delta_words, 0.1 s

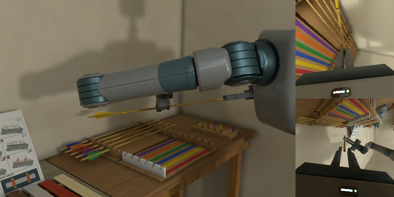R 380 331 1418, -98 10 -15, 12 -27 -96, 24. L 52 369 1371, -5 62 78, -17 -78 61, 7. Base. Camera 581, 0 23 97, 100 0 0

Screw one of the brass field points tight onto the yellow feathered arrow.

R right 1 away 1 tipaway 0 L right 0 close 7 B500500500
